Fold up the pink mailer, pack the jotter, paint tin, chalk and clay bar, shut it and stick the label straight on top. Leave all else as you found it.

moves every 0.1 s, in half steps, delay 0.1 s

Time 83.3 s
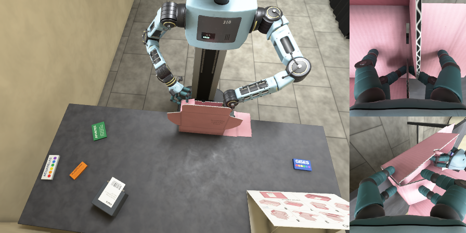C562 R510745406551574457574436478045t518469631i519530614m481529613r481470614e458711502 L563760379499599490599500488112t518567630i519433631m481494625r481507625e631672399

Rt501500500
R501506497503504505500
hold
hold
hold
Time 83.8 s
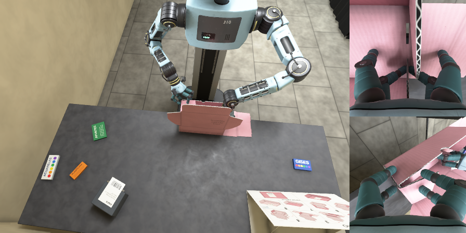C562 R510746406542579455577443472044t519470631i519530614m481530614r481470614e461713502 L563760379499599490599500488112t518567630i519433631m481494625r481507625e631672399

R498502501510488502500t500496491
R496500502519476502500t500498487i500499500m500499500r500501500
R495498503526468503500t500503498i500486494m500486495r500514495
R495496504528466502500t499515498i500475486m500475486r500525486
R494494505528464502500t499519496i500474483m500473483r500526483
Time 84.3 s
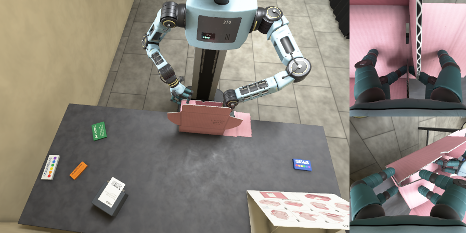C562 R509746407546584472582447477029t519474624i519518610m481520610r481479611e456713492 L563760379499599490599500488112t518567630i519433631m481494625r481507625e631672399

R496494506528464502500t500490498i500512505m500511505r500490504
R500494504527462501500t500488493m500524512r500483507
R500494500525464502500m500532514r500478508
R499498474519476502500m500528509r500491502
R495500447508490503500m500520504r500499500
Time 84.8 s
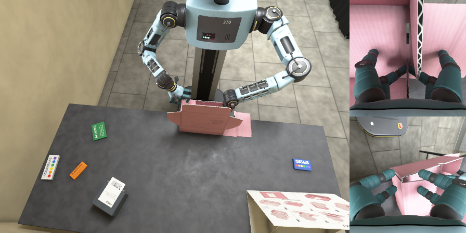C562 R508745408549587499586451489043t518470615i519529614m481531615r481468615e453713477 L563760379499599490599500488112t518568630i519433631m481494625r481507625e631672399

R496502429t500500499m500515502r500501499
R496504425497502504500i500501500m500512500e523508441
R497506427494504505500m500510499
R497510433492504506500m500507497
R498516448493502508500m500506497
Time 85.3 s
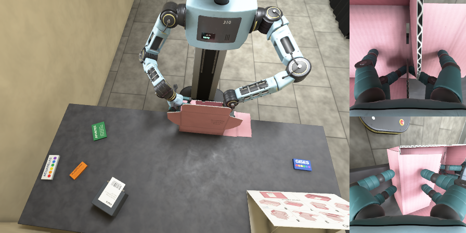C562 R507745393547588497588453489044t518470614i519530614m481536618r481469614e457714464 L563760379499599490599500488112t518568630i519433631m481494625r481507625e631672399

R500520467495502509500m500505496
R500526482496502511500m500505496
R501528493499502512500m500505496
R501522497m500506497
R500512500500500504500m500506498
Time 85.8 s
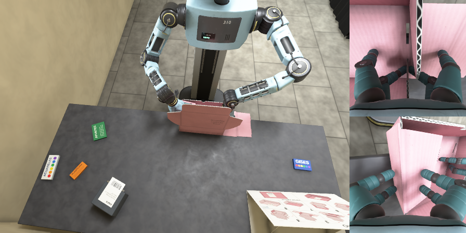C562 R506750388542591495590458489044t518470614i519530614m481531615r481470614e458714461 L563760379499599490599500488112t518567630i519433631m481494625r481507625e631672399

R500506500
hold
hold
R499512498503502516500t500502498m500505499r500503498
R496520495504502531500t500504497m500501500r500504497
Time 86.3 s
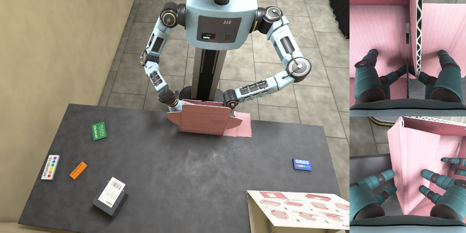C562 R506751388539592495591461489044t519470614i519530614m481530614r481470614e458714461 L563760379499599490599500488112t518567630i519433631m481494625r481507625e631672399

R496530495504502542500t500503497r500504497
R496534497504502547500t500503497m500501500r500503497
R497538499505500548500t500503498
R496538500504500547500t500503498r500503498
R494534501503500534500t500504499r500503499
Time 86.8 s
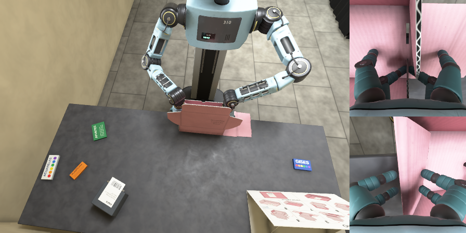C562 R505758388508600499599492488039t519476609i519530614m481530614r481475610e462714453 L563760379499599490599500488112t518567630i519433631m481494625r481507625e631672399

R492530502t500505500r500504499
R492522502t500505500r500504499
R494516501t500505500r500505500
R494510501t500505500r500505500
R494506501t500505500r500505500
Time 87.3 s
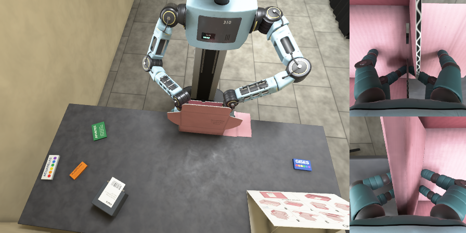C562 R504762388500600500599500488032t519482609i519530614m481530614r481480609e463714452 L563760379499599490599500488112t518567630i519433631m481494625r481507625e631672399

R493504499t500505500r500505500
R493502499t500500499r500505500
R494500501t500499500r500505500
R494500501r500505500
R492500502i500499500m500499500r500500499
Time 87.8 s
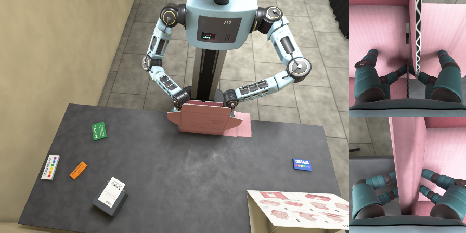C562 R503762388500600500599500488030t519485609i519531615m481530614r481487609e462714452 L563760379499599490599500488112t518567630i519433631m481494625r481507625e631672399

R491500500t500507496i500486495m500486495r500509493
R491498500t500513490i500473485m500474485r500517484
Rt500515487i500467477m500468477r500521479
R494494501t500511490i500472480m500472480r500519481
Rt500513493i500485484m500484484r500520485 Li500503501
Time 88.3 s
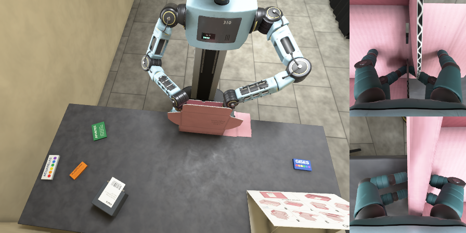C562 R501762388500600500599500487003t519495604i519514608m481514607r481495603e461714453 L563759379498599490599501488112t518567631i519433631m481494625r481507625e631672399

R500492500i500486486m500486486 Li500504501
R500492500 Li500505501
R504492500i500484485 Li500506502
R504492500 Li500507503
Rm500482485 Li500508504
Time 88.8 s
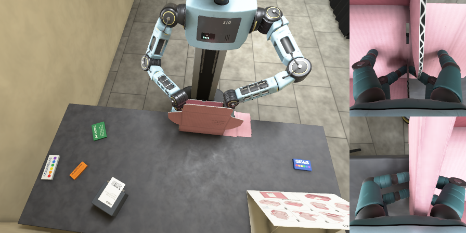C562 R501761388500600500599500487003t519498604i519517608m481517608r481498605e461713453 L563759379498599490599501488112t518567630i519433630m481494625r481507625e631672399

hold
hold
R504504500t500505496i500490493m500490493r500509492
R504512500t500500499i500500499m500500499r500500499
R506518499t500498500i500502500m500502500r500498500
R506520499t500496500i500504500m500504500r500496500
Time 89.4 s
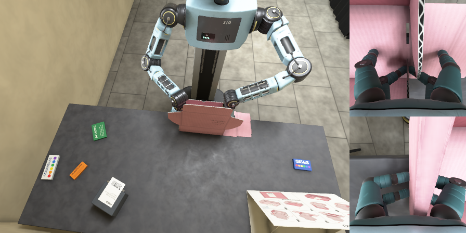C562 R500762388500600500599500487004t519497605i519518609m481518608r481498605e461713453 L562759379498599490599501488112t518568630i519434631m481494625r481507625e631672399

R504518500t500489501i500506500m500506500r500488501 L501512497
R504522500t500486503i500507500m500506501r500486503 L498508496499500494500
R503522501t500489503i500502500m500502500r500488503 L495504494498500492500
R503526501t500495502i500496500m500497500r500495502 L494500492
R501528502t500499501i500493500m500493500 L494502492i500499499
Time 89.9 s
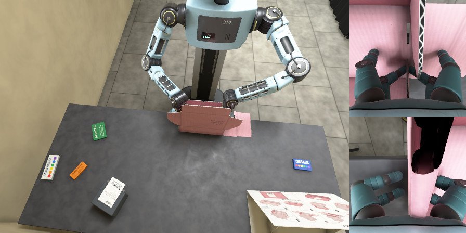C562 R501764388501600499599499487025t519483607i519524609m481524609r481484607e461714453 L562759379499599490599499488112t518567631i519435632m481494625r481507625e630672399

R502528504t500501501m500494500r500500501 Li500497498
R502528504 L497504495500500496500i500494497
Li500493497
Li500494497
L500504496
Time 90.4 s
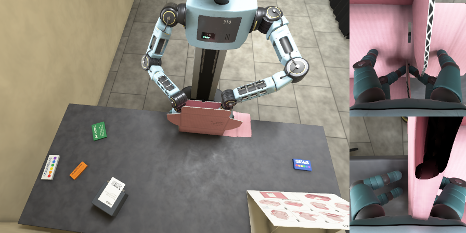C562 R501764388502600499599498488020t519483609i519518609m481518609r481482609e461714454 L561759379501599489599497488112t518566631i519432630m481494625r481507625e628672398

Ri500499500m500499500
Li500505503
Lm500513493r500487493
Ri500499500 Lm500497504r500503504
Rm500499500 Lm500471510r500529510
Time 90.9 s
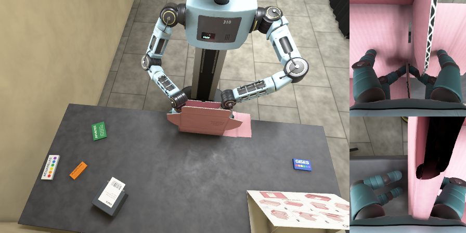C562 R501764388502600499599498488019t519483609i519518609m481518609r481482609e461714454 L561759379502599489599497488112t518566631i519430630m481494625r481507625e628672398

Li500503501m500449508r500550508
R502528504 Lm500447502r500552502
Lm500458498r500536496
Lm500468494
Lm500480493
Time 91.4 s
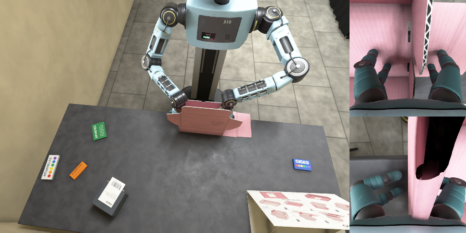C562 R501764388502600499599498488019t519483609i519518609m481517609r481482609e461714454 L562759378501599489599497488112t518566631i519433631m481446635r481559634e628672398

Lm500491496
Lm500500499e500516504
Lm500504502e511548519
L499504498499500498500i500501501m500504502e518576534
Le517594545
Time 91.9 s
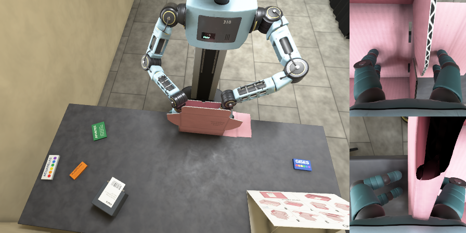C562 R501764388502600499599498488019t519483609i519518609m481517609r481482609e461714454 L561759378501599490599497488112t518566631i519434631m481432630r481566631e630678400

L501504497e511598552
Ri500499499 Le503600558
Le494598562
Li500499499e482594566
Rt500498500i500500499m500501499r500499500 Lt500499500i500500499m500502500r500499500e473590570
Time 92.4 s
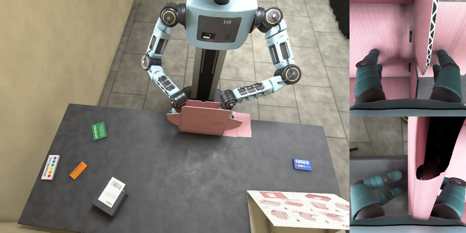C562 R501764388502600499599498488019t519483609i519517609m481517609r481482609e461714454 L561759378501599490599498487112t518566631i519435632m481434631r481566631e631698412

R502522504t500489503i500511503m500511503r500490503 L504488498t500488500i500511499m500512500r500487500
R503512505t500478514i500529517m500529517r500476517 L504462498m500512500
R503500507t500471521i500539521m500533521r500469521 L504432500501500502500t500489500i500511500m500511500r500488500
R504496509t500476517i500537519m500533519r500474517 L505412502503502512500t500489500i500511500m500511500r500489500
R502504510t500482510i500532511m500529511r500478510 L518400509506502522500t500489497i500512498m500511499r500489496
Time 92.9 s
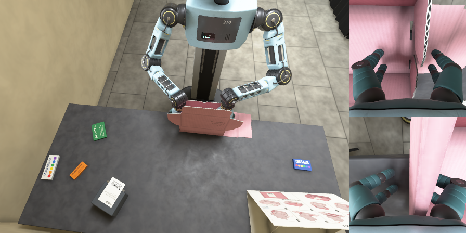C562 R501761388502600499599498488058t519461626i519535625m481536625r481460626e461713453 L562751379500599490599498487090t518553631i519446631m481446631r481553631e630703417

R502508508502502504500t500488504m500521504r500491503 L531392519510504531500t500489492i500511494m500511494r500489492e560484520
R503504505t500492502i500514501r500498501 L544404528512504536500t500485484i500513486m500512487r500485485e577484537
R503498505t500499501i500502501m500501501r500503501 L551430534512502541500t500494491i500514485m500514484r500494491
R501494506t500508500i500487501m500488502r500509501 L552460535511500543500t501495493i500505492m500505492r500495493
R503490505t500510499i500485501m500487501 L556486534510498544500t501496496i500505494m500505494r500495494e589486586
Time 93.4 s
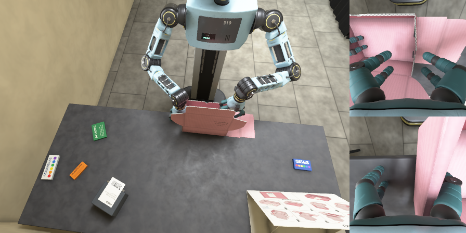C562 R502760389501600500599499487098t518445633i519559632m481560632r481447632e461713453 L568734382480598496597520486054t518534619i519464620m481464621r481536620e642701422

R502488504i500487500m500488500r500508500 L560504529508496545500t500497499i500502500m500502500r500496499e584482600
R503488501t500504499i500491500m500491500r500506500 L564514528507494543500t500492497i500512496m500513496r500487496e579474602
R503490501t500495499i500504498m500502498r500495499 L566520527507494543500t500497499i500505499m500505499r500495499
R503492501 L566524527507494543500t500494497i500510496m500510496r500490496
R503492501r500493499 L564528528505494544500t500503500i500496500m500496499r500504499
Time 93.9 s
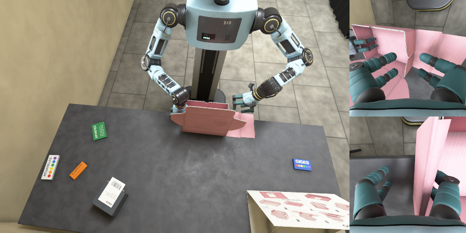C562 R502757389500600500599500487073t518455631i519544633m481546633r481456632e461713453 L580733388450586502586550491038t518527615i519474615m481474615r481526615e660696441

R501492502 L561532531504494542500i500495500
R501494502t500499500 L558538544503492540500
R503496501 L554546559504490536500
R507500501501500502500 L551558576503488534500
R512504501501500506500 L549572590501486530500i500499500
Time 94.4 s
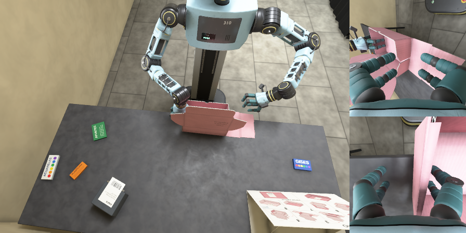C562 R503756389500600500599500487084t518450631i519550631m481550631r481450631e461713452 L593741397424565501565576498044t518530615i519471614m481470614r481530614e669689465

R512510501502500508500 L541586587499486527500
R509516500 L525598572499488522500
R504518500 L510610550500492518500
R502520499 L499618531501496515500
R500520500 L493624514499498512500
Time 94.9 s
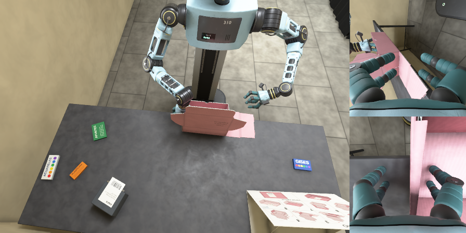C562 R505759389497600501599504487085t518450631i519550631m481550631r481450631e464713450 L600760411413549494549587503044t518530615i519470614m481470614r481530614e660698480

R499518503 L490628502498500510500
R499520503 L489618490498500510500
L488596479500500509500
Ri500501501 L487564468501500506500
Rm500501501 L485534458500500504500
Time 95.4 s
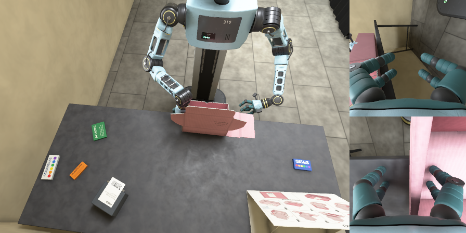C562 R505760389499600500599501487084t518450631i519550631m481550631r481450631e463714451 L598782410409541493541591503044t518530615i519470614m481470614r481530614e649711473

L485514445
Rm500502501 L482504433500500504500
L485490441
L488470459
L492452482e525486510
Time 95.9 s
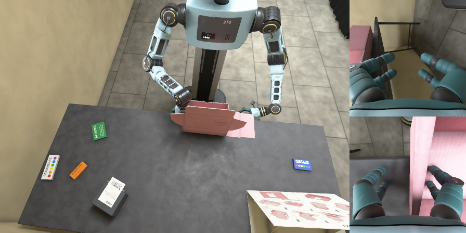C562 R505760389500600500599500487085t518450631i519550631m481550631r481450631e463714452 L594785399407537493537593502044t518530615i519470614m481470614r481530614e642716461

L492438493500504500500
L488428499500508500500
L482418500500512500500
L472416502501514502500m500499500
L464420504501518502500
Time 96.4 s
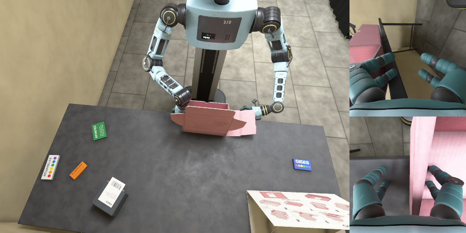C562 R505760389500600500599500487085t518450631i519550631m481550631r481450631e463714452 L592773397408538496538592501044t518530615i519470614m481470614r481530614e648712464

Ri500501501 L455424503500520504500
L448428502500520504500
Rm500502500 L445430499500522504500
L444430493500524504500m500499500
Rm500503500 L448434483502524504500m500498500
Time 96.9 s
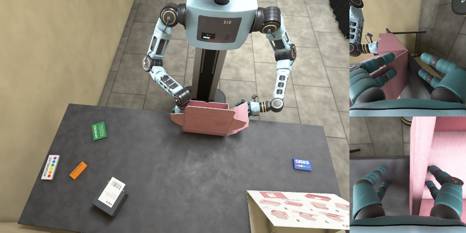C562 R505760389500600500599500487085t518450631i519550631m481550631r481450631e463714451 L582756398407536511536593496044t518530615i519470614m481471614r481530614e652710460

L450438468502524504500m500497501
L457450450
Ri500502500 L462464429499506503500m500497501
L467476425498496501500m500497501
L470482432500492500500
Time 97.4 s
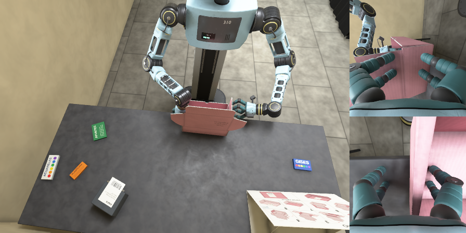C562 R505760389500600500599500487085t518450631i519550631m481550631r481450631e463714451 L573745391409534522533594492044t518530615i519470614m481470614r481530614e648711450

L467486449500488500500
L462486467500486500500e489504485
L458488482499488494500
L455488493498490486500m500497502
L456490501497494475500
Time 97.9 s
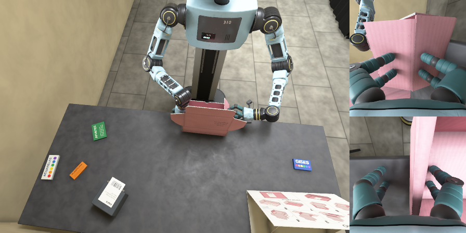C562 R505759388500600500599500487084t518450631i519550631m481549631r481450631e463714451 L566741381408536514535593494045t518531614i519470614m481470614r481530614e644712443

Rm500504500 L458494504495496465500
L467496505495498456500t500499499m500497501
Rm500504500 L474500506493498452500
L482502504495498452500
Rm500500501 L486506502495500452500
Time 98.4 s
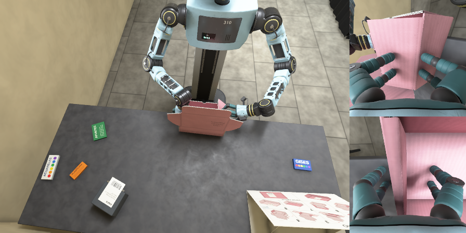C562 R505760388500600500599500487087t518450631i519552631m481554631r481450631e463714451 L560741381421560511560580492045t518530614i519470614m481469615r481530614e646709438

Ri500499501 L488508503495500452500
Rm500497501 L490510502495500452500m500498501
Ri500497502m500495501 L490512502495500456500
Ri500496502 L492516502496500462500
Ri500495502m500494501 L495520503497500470500
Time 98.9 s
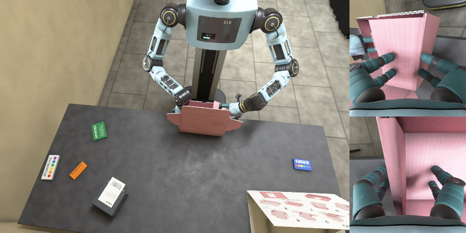C562 R505760388500600500599500487089t518450631i519554631m481555631r481450631e463714451 L559743381443582508581558489044t519530614i519470614m481469615r481530614e643706431

Ri500494501m500493501 L495526503499500478500m500499500
Rm500492502 L496532502499500483500
Ri500493502 L496536502498500486500m500500499
Rm500491502 L497530504499500487500
Ri500493502m500491501 L497520504
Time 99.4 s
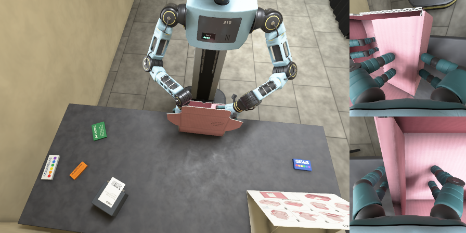C562 R505760388500600500599500487088t518450631i519553631m481554631r481450631e463714451 L559748381457590506589544488044t519530614i519470614m481468615r481530614e640707427

Rm500490501 Lm500500499
Ri500492502 Lm500500499
Rm500490501
Ri500492501m500490501 Lt500501501
Ri500491501m500490501
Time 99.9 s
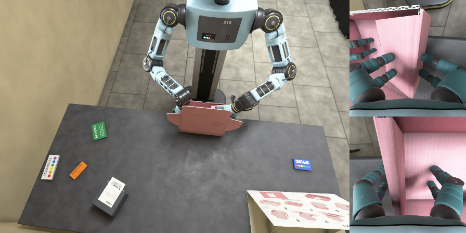C562 R506760388500600500599500487087t518450631i519553631m481552631r481450631e463714451 L559750381460591505591540488044t519530614i519470614m481470614r481530614e639707427

Rm500490501 L496506502t500498499i500503499m500503499r500497499
L498512496499500487500t500495498i500506498m500506498r500494498
Ri500491501m500490501 L500520491498502472500
L502528490495502460500
Ri500491502 L501534493494502454500
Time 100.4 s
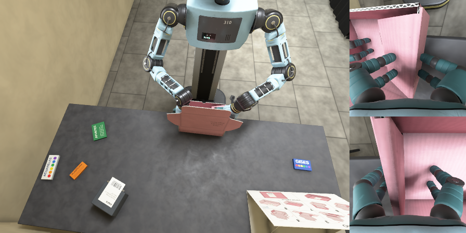C562 R506760388500600500599500487086t518450631i519552631m481551631r481450631e463714451 L559751380465594505593535487039t519528613i519473613m481473613r481527613e637707425

Rm500490502 L501540497495500452500m500501500
L502542499495500452500m500501500
Ri500490502 L504538500496500462500
L504532500t500498498i500503498m500503498r500497498
Ri500489502m500489502 L505524502r500496498
